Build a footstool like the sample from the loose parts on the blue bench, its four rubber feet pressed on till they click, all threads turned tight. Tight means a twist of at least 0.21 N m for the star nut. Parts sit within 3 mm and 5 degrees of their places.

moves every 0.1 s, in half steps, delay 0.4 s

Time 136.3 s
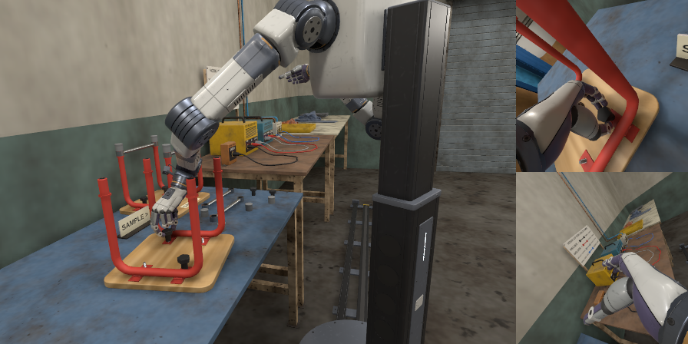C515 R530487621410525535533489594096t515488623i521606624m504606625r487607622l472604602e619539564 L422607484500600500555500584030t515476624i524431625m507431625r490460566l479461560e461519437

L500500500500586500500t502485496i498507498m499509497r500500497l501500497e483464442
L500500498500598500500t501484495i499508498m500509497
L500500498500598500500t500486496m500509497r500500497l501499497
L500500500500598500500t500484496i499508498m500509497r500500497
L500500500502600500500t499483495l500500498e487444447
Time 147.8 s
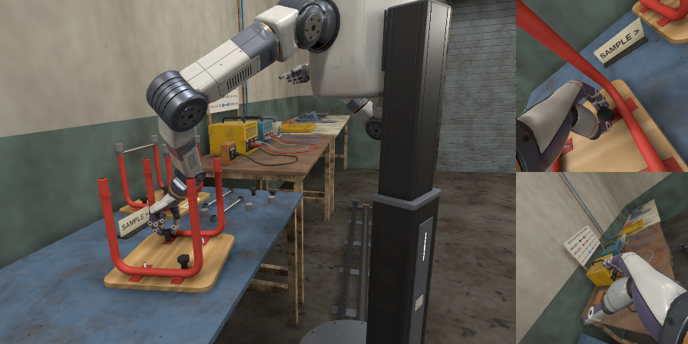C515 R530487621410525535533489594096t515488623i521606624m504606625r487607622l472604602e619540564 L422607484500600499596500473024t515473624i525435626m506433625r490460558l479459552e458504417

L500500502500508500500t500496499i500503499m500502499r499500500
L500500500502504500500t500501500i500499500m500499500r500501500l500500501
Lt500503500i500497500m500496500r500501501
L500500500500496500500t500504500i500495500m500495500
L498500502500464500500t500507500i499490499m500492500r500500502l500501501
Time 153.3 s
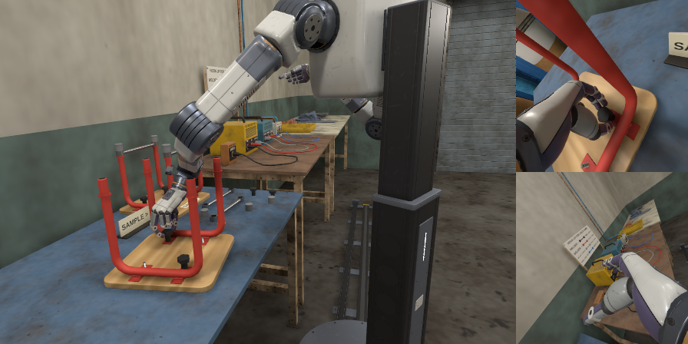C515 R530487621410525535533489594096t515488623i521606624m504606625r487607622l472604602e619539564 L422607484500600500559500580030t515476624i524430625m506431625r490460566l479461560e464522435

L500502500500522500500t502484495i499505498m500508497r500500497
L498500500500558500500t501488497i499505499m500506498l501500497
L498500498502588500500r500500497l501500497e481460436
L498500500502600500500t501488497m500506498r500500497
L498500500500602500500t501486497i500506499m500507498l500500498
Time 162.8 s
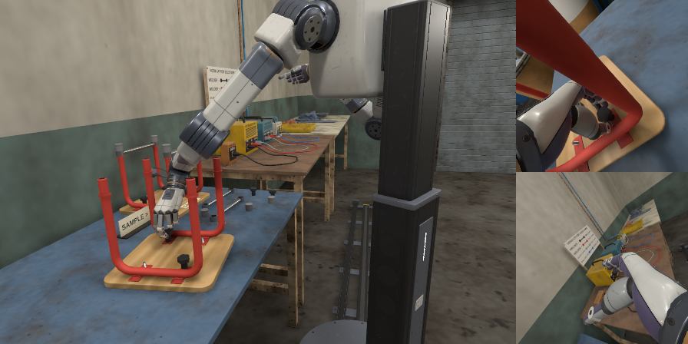C515 R529487621410525535533489594096t515488623i521606624m504606625r487607622l472604602e619539564 L422608484499600500524500597027t514475625i524434626m506432626r491459566l479461560e466526444

L500500500500606500500t501489497i499507498m500506498r500500497l501499497
L500500502500606500500
L502500502500600500500t500489497m500505498r500500497l500500498
L502500502500566498500r500499497l500500498
L502498500502528498500t500491498i499505499m500504499r500500498
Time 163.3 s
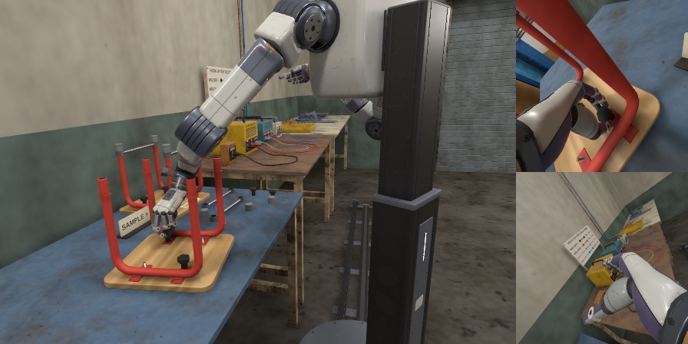C515 R530487621410525535533489594096t515488623i521606624m504606625r487607622l472604602e619539564 L422608484499600500562501578024t515473624i524434626m506434625r490460563l479461557e465523435

Lt500497500i500502500m500501500r500500501l500499500
L500500502500502500500t500501500i500499500m500499500l500500501
L500500502t499504500i500497500m500497500
L500500502500494500500t499505500i500495500m500495500l501500501e495498506
L500500500502460500500t499507500i499492500m501493500r500500502l501500502e502518526
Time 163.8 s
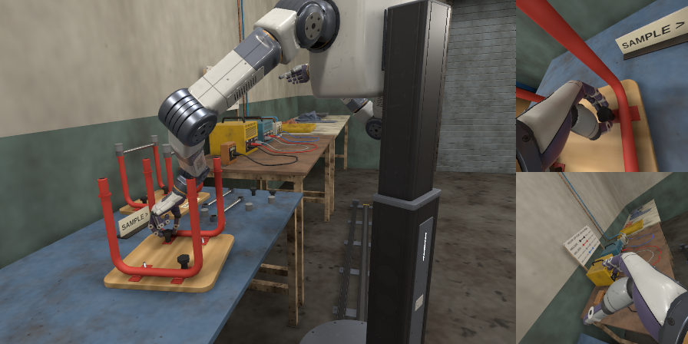C515 R530487621410525535533489594096t515488623i521606624m504606625r487607622l472604602e619539564 L422608484500600500598500522024t516474624i525434626m506434625r490459559l479460554e462514422

L498500500500420500500t499503500i499495499m501494499r500500503l501501503
L500500502500398500500m501497499r500500504
L500500500498392500500t500494500i500506500m500505500r500500504l500500503
L500500498498392500500i500504500m500504500l500500502e513538581
L502500498498400500500i500504500m500505500
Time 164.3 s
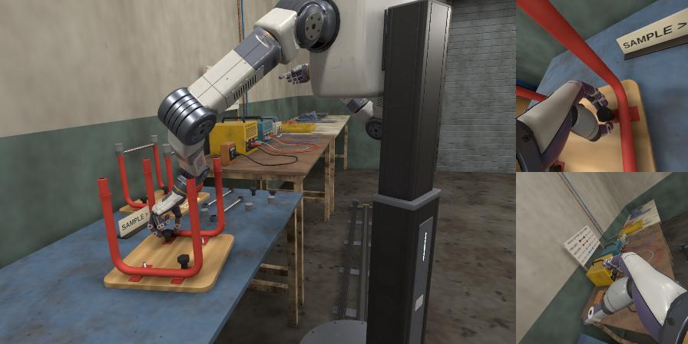C515 R530487621410525535533489594096t515488623i521606624m504606625r487607622l472604602e619539564 L422608485500600501593500538038t515480624i524427626m506427626r490460562l479460556e463517426

L500500500498434500500t500496500i500505500m500505500
L502500500498472500500t500496500
Lt500496500i500505500m500505500
Lt500496499i499501499m500502499
Lt501490498i499504499m500504498r500500497l500499498
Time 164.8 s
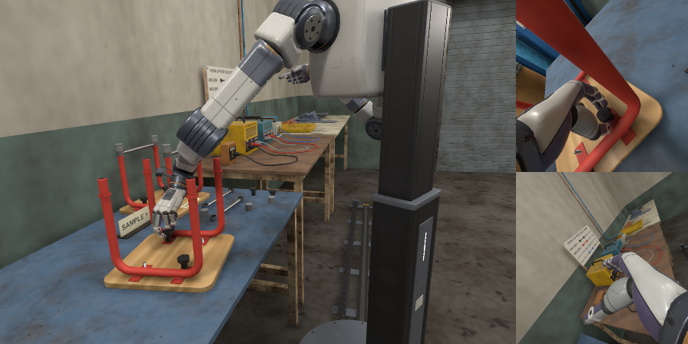C515 R530487621410525535533489594096t515488623i521606624m504606625r487607622l472604602e619539564 L422608485500600500535500594030t515475624i524431625m506429625r490460566l479461559e466526442

L500500500500510500500t502479493i498509497m499509496
L500500500500526500500t503468487i498516495m499515493r500500497l501500497
L500500498500538500500t504465485i498518494m499518492r500500497l501499498
L500500498500540500500t503465485i498520494m499519493r500500497l501499498
L500500498500538500500t501466485i497520493r500500497l500500498
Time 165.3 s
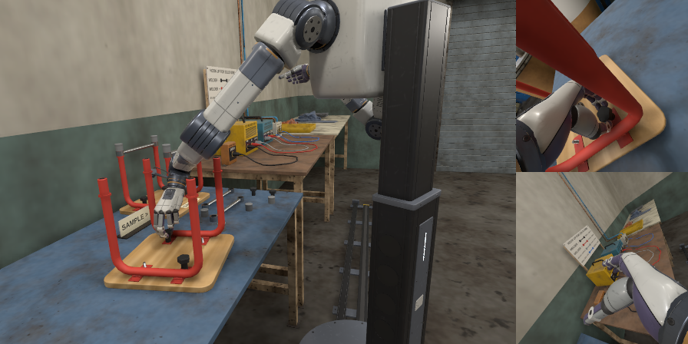C515 R530487621410525535533489594096t515488623i521606624m504606625r487607622l472604602e619539564 L422608485500600500524500597026t515474624i524432625m507432625r490460566l479461559e466527445

L498500500500538500500m500517493r500500497l500500498
L500502500500538500500t500465484l500500498
L500502498500538500500r500499497l500499498e490482471
L500502498500538500500
L498502500500536500500t498465485l500499498
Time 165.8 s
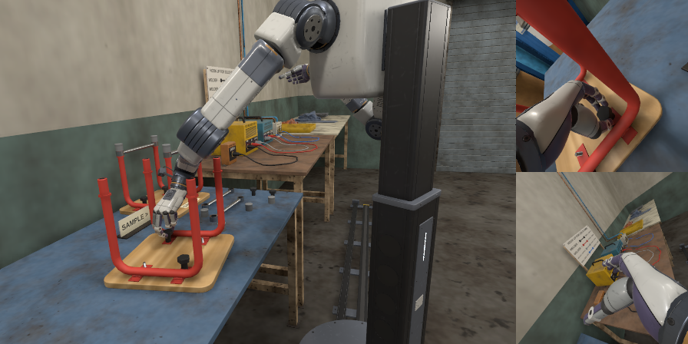C515 R530487621410525535533489594096t515488623i521606624m504606625r487607622l472604602e619539564 L422608485500600500550501587023t518472624i524433625m505434625r490460561l479460555e466525439

L498502500500538500500t497465484r499499499
L498502500500538500500
L498504500500538498500
L498504500500538500500t495465484r500499499
L498504500502540500500
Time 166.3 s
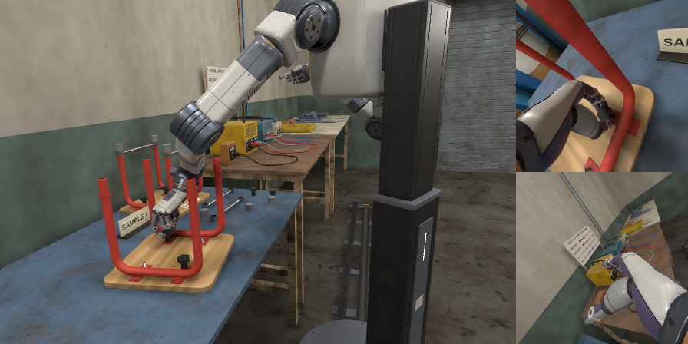C515 R530487621410525535533489594096t515488623i521606624m504606625r487607622l472604602e619539564 L422608484499600499575501566023t520472624i523433625m506435625r490459557l478459552e464521432

L500504500500540500500
L500504502500540500500t492465484m500514493r500499499
L498504502500538500500
L498502502500532498500
Lt494465484m500512495
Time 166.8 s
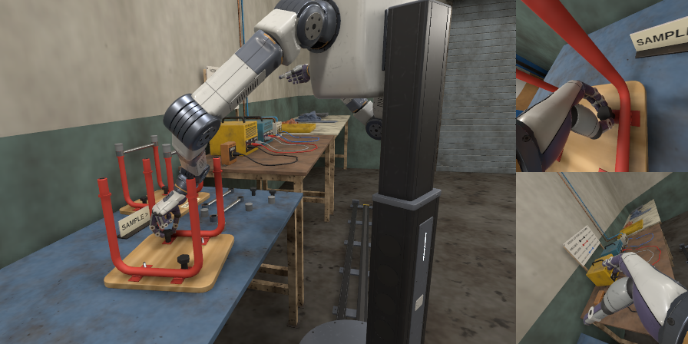C515 R530487621410525535533489594096t515488623i521606624m504606625r487607622l472604602e619539564 L422608484499600500593500536022t521472624i522433625m506435624r490458556l478458551e462516424

hold
L499502506502502500500
hold
Lt493465484i499521493
Lt497474490i500516495m500509497
